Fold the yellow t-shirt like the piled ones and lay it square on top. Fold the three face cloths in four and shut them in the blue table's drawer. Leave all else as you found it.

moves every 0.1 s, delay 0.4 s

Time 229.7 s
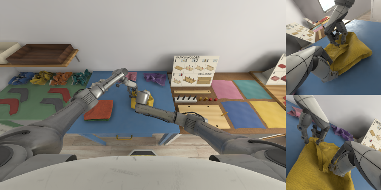C555 R501679365494600502534500594000t517542632i518559633m507547575r489543566e571628292 L478681383501599486400501500004t516465634i517436634m507453579r489456570e424606315 E500554

Rt501511496m500500497r500501498 Lt501489496i502510496m500500497r500499497
Rt501511496i502489496m500501497 Lt501489496m500500497r500499497
R501499500t500511496r500502499 Lt501488496i502511496m500500497r500499497
Rt500511496i501489496 Lt501488496m500500497r500499497
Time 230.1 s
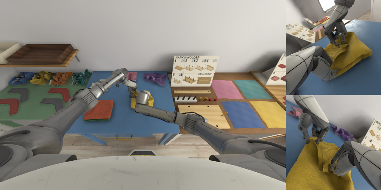C555 R501679365494600502534500594000t517542632i518559634m507548571r489544563e571628292 L478681383501599486400501500000t517459632i518442633m507453575r489456566e424606315 E500554

Rt500512496 Lt501488496m500499497
Rt501512496 Lt501488496r500499499
Rt501512496 Lt501487496i502512496
Rt501512496 Lt501487496m500499499
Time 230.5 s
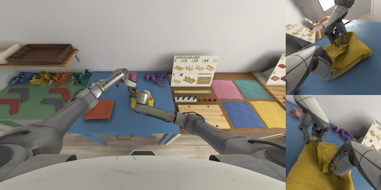C555 R501679365494600502534500594000t517542632i519559634m507548568r489546561e571628292 L478681383501599486400501500000t517459633i518442633m507453571r489455563e424606315 E500554

Rt501513496i502489496 Lt501487495i502512495
Rt501513496 Lt501486495i502513495
Rt501513496 Lt501486495
Rt501513495i502487495 Lt501486495
Rt501513495 Lt501486495
Rt501513495 Lt501485495
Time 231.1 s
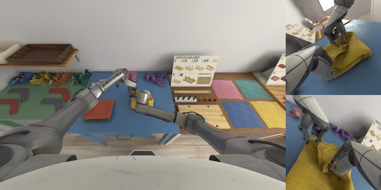C555 R501679366494600502534500594000t517543633i518559634m507548568r489547560e571628292 L478681383501599486400501500000t517459633i518443634m507451567r489454561e424606315 E500554

Rt501513495 Lt501485495
Rt501513495 Lt501485495
R502495499501499500500t501513495 L500495498501500500500t501485495
R505489500501497500500t501513495 L500489497503500500500t501485495
R508486500500496500500t501513495 L499486497504499501500t501485495
R509485500500495500500t501513495 L499485496504499501500t501485494i502514494
R508485500500495500500t501513495 L499486496503499500500t501485494
R508485501501495500500t501513495e514493506 L499485497503499500500t501485494
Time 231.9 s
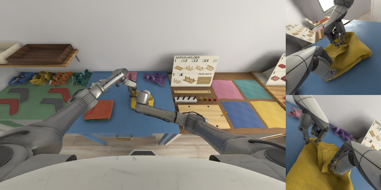C555 R502678366494600503533500595000t517543633i518559634m507548567r489547560e571628292 L478680383501599487400501500000t517459634i519442635m507451567r489454561e423606315 E500554

R508485501501496500500t501513495e514492506 L500486497503499500500t501485494
R508485500500496500500t501513495 L500486497504500500500t501485495
R506489500500497500500t501513495 L500489497t501485495
R503495499500498500500t501513495 L499495498501500500500t501485495
